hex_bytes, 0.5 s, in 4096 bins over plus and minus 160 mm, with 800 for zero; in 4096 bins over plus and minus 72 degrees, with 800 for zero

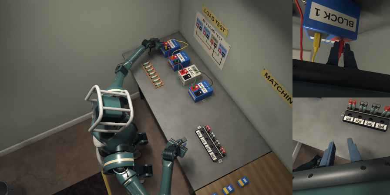R 106 1250 390, 39 75 54, 81 0 -59, 30. L 20 1363 1310, 61 58 54, -63 -5 77, 13. Base. Camera 1471, -8 87 49, 100 9 0

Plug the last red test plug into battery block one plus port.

800800800800800800BB483F804836800800800FFF800800800
